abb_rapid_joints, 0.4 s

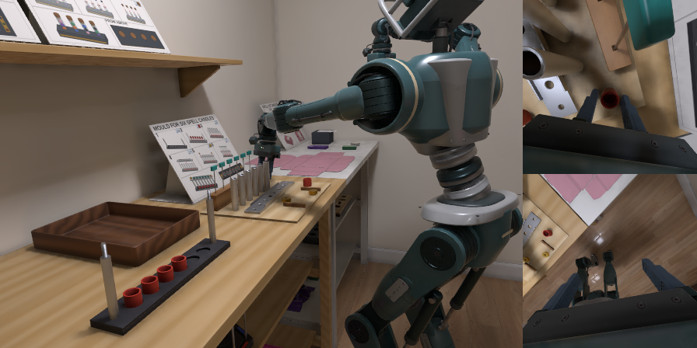R joints 143 49 -112 110 -52 97 -123, 361 -208 343, 0 0 -100, 0 -100 0, 110. L joints 79 8 -85 39 72 -89 -60, 621 153 37, 0 18 -98, 100 -2 0, 40. Torso joints 377. Base. Camera -529 1016 377, 78 -58 -23, -60 -80 -5
T_ROB_R: MoveAbsJ [143.0,48.6,-112.1,110.4,-52.1,97.0,-122.6], vmax, fine, tool0;
T_ROB_R: g_MoveTo 110.0;
T_ROB_L: MoveAbsJ [79.3,7.9,-85.0,38.8,71.8,-89.3,-59.6], vmax, fine, tool0;
T_ROB_L: g_MoveTo 39.6;
Set_torso [376.8];
Set_base [0.0,0.0,0.0];

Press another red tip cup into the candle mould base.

T_ROB_L: MoveAbsJ [79.1,7.8,-85.0,38.6,71.7,-89.0,-59.6], vmax, fine, tool0;
T_ROB_L: g_MoveTo 18.6;
Set_base [0.0,-0.1,0.0];
